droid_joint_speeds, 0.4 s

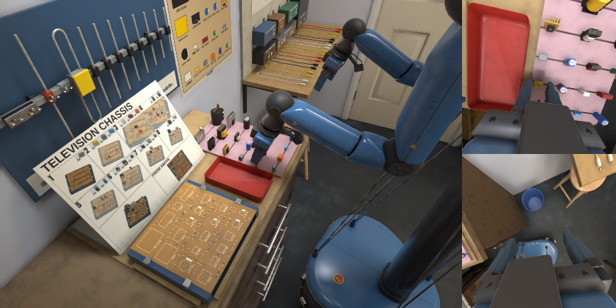R joints -10 -3 122 -3 -102 9, 456 -159 117, 30 0 -96, 0 -100 0, 94. L joints 12 -5 113 0 -93 0, 447 296 58, 25 6 -97, 21 -98 0, 30. Torso joints 811. Base. Camera 64 842 707, 49 -53 -69, -76 -64 -4

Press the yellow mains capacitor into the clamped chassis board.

[0.00, 0.00, 0.00, 0.00, 0.00, 0.00, 0.00, 0.00, 0.00, -0.02, 0.00, 0.03, 0.00, 0.68, 0.000, 0.000, 0.000, 0.000]
